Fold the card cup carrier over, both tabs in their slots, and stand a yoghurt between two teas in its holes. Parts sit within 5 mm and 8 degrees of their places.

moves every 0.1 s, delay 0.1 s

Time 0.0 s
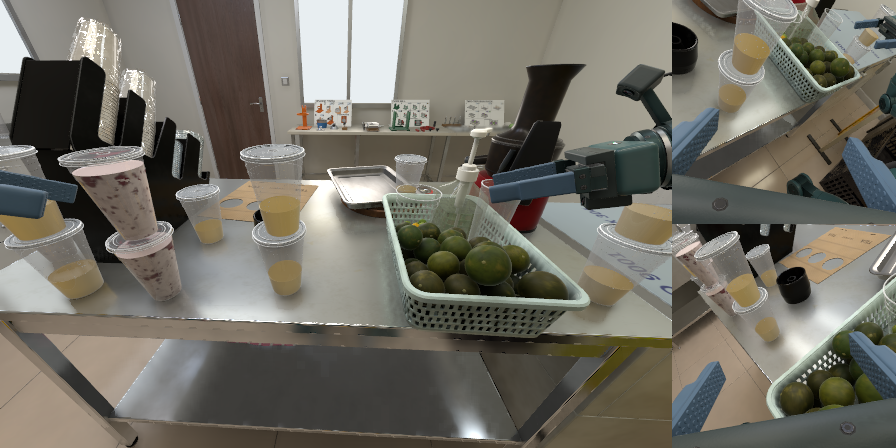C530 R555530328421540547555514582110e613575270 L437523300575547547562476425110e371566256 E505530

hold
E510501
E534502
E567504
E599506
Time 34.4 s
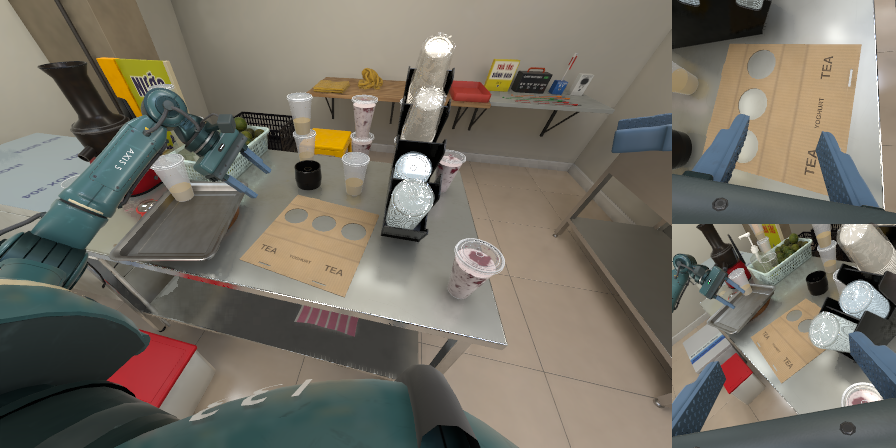C542 R578525314434540564573514567110e620570244 L458576369560579515464543417060e395567301 E518542

B510532427
B510531431
B509529436
B508526442
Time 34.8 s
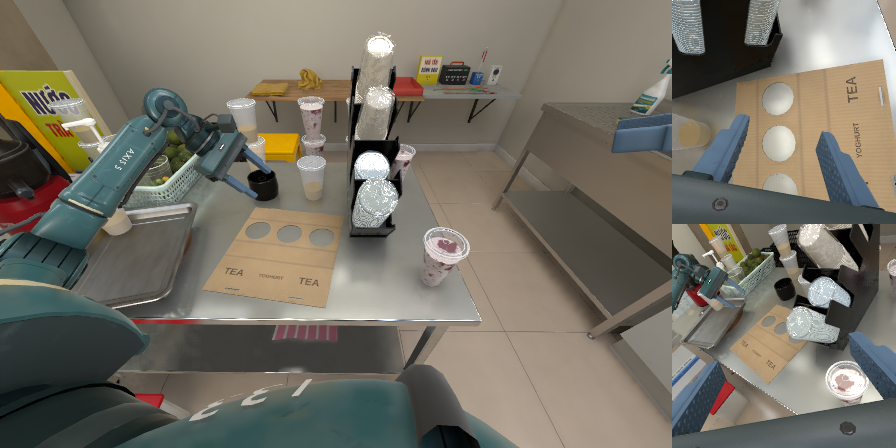C542 R578525314434540564573514567110e621570246 L458576369560579515464543417060e394567298 E518542

B507523448
B506520455
B504516463
B503512471
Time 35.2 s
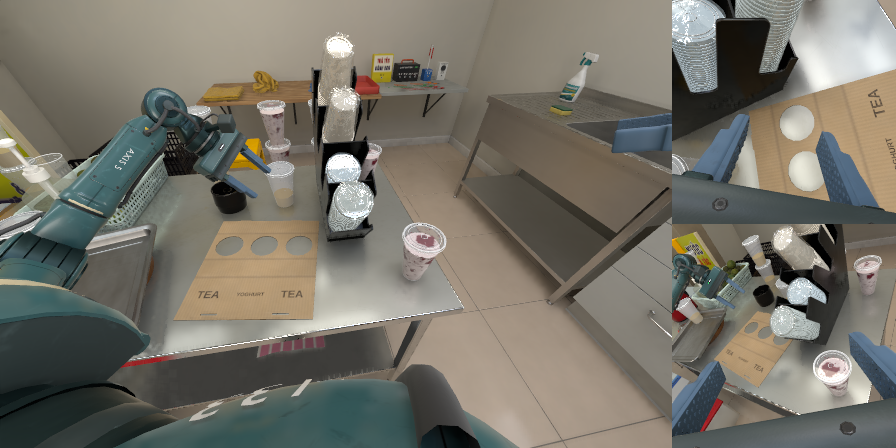C542 R577525314434540564573514567110e620570244 L458576369560579515464543417060e395567301 E518542

B502509480
B502505489
hold
hold
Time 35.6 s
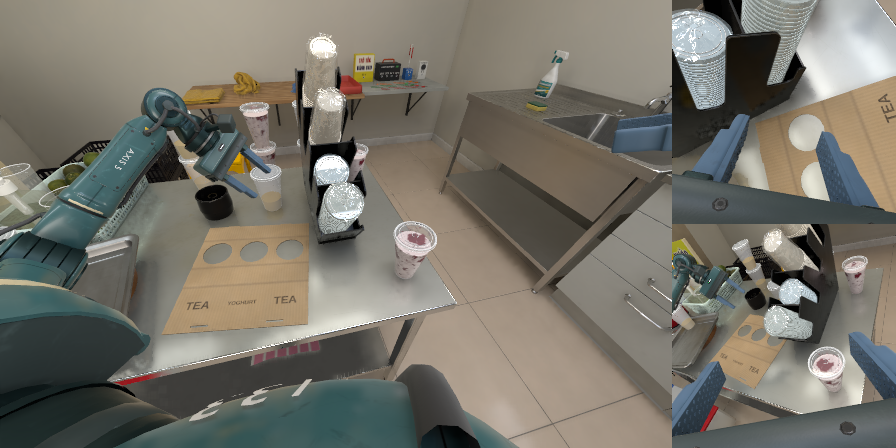C542 R577525314434540564573514567110e620570244 L458576369560579515464543417060e395567301 E518542

hold
hold
hold
hold
hold
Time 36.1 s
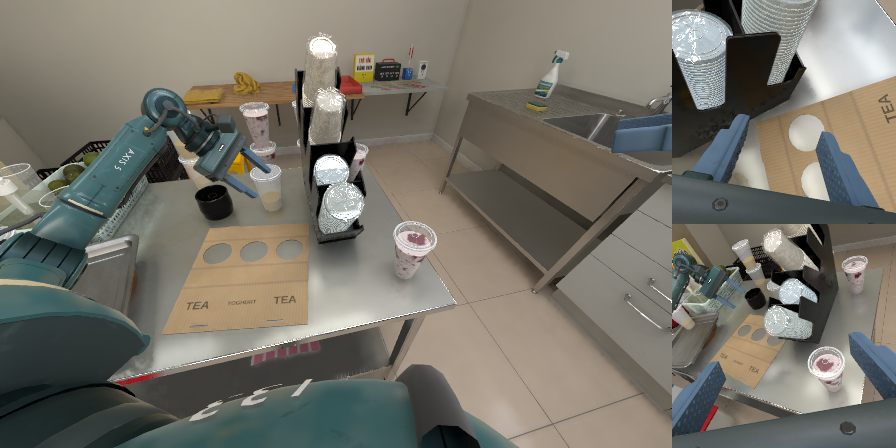C542 R577525314434540564573514567110e620570244 L458576369560579515464543417060e395567301 E518542

L491513500501507505500
L482528500502514510500
L475538500503519513500
L470543500504522516500
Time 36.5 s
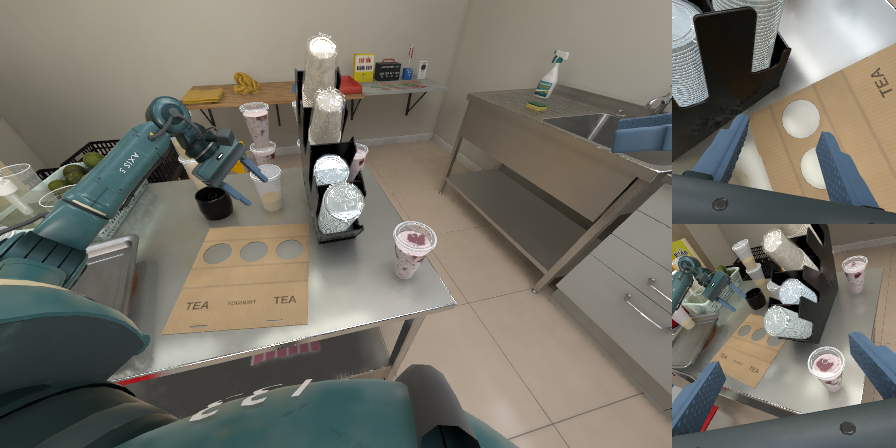C542 R577525314434540564573514567110e620570244 L453584369554584509448541425060e395567301 E518542

L468545500504523517500
L467546501503524518500
L467546502503524518500
L468545502504524517500
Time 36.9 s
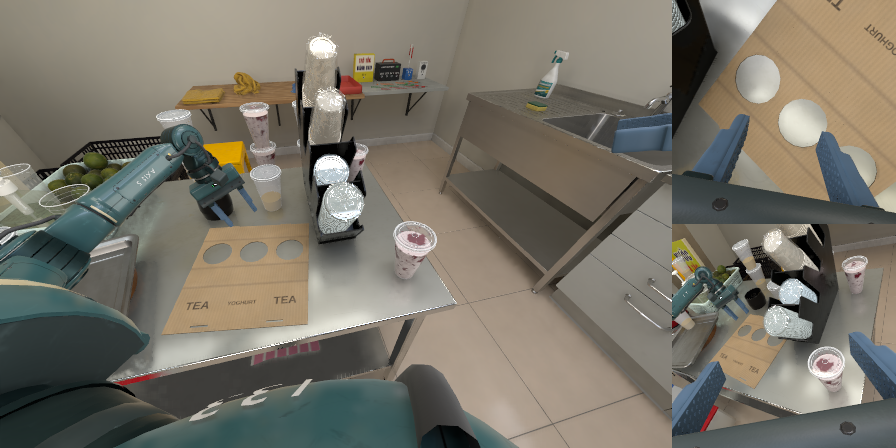C542 R577525314434540564573514567110e620570244 L437608370528596498414524455060e396568302 E518542

L468544502504524517500
L469542503504523517500
L475533503503518513500
L482523502502513509500
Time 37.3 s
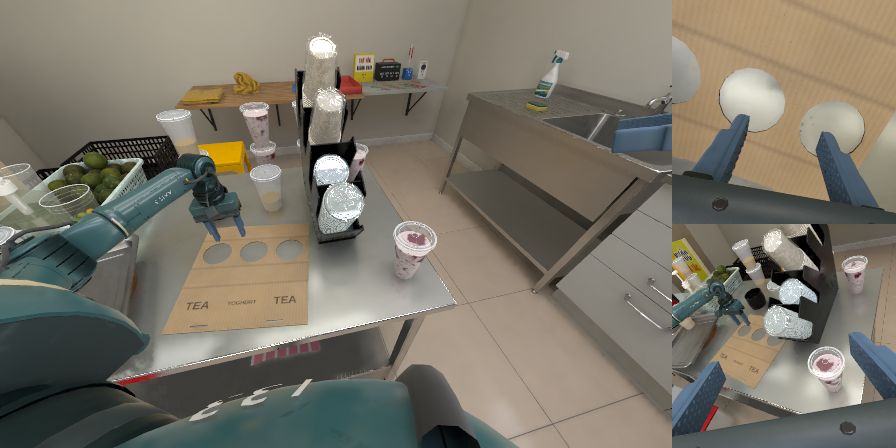C542 R577525314434540564573514567110e620570244 L424626372505600498401504487060e396569302 E518542

L491512501502507505500
L497504500501502502500
hold
hold
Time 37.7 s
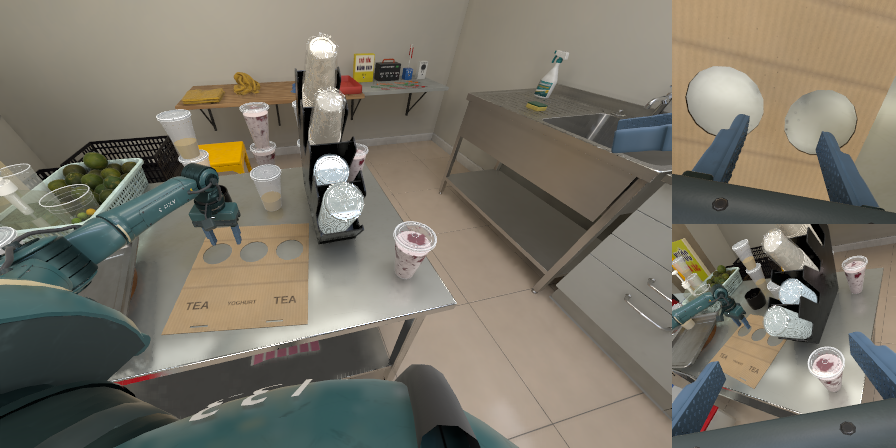C542 R577525314434540564573514567110e620570244 L421629372500600500400500494060e396570301 E518542

L503509503500500500497
L505519505
L506523505
L504522505500499500500
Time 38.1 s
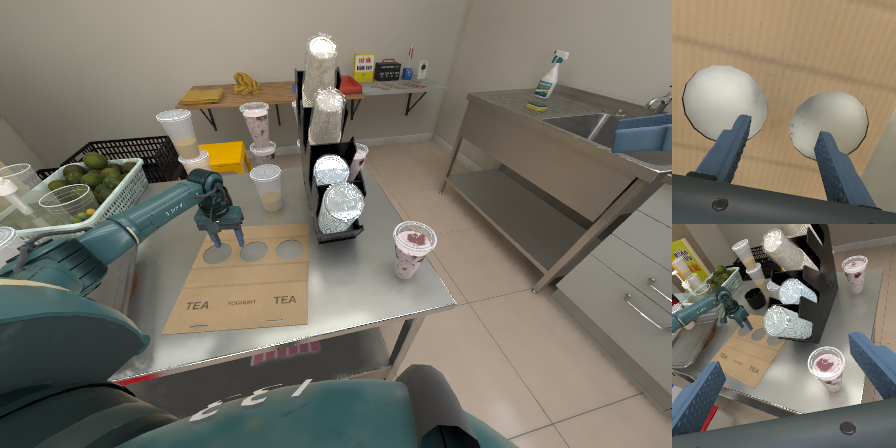C542 R577525314434540564573514567110e620570244 L423634374500600500400500494057e398571302 E518542

L502519503
L501515501
L500508499
hold
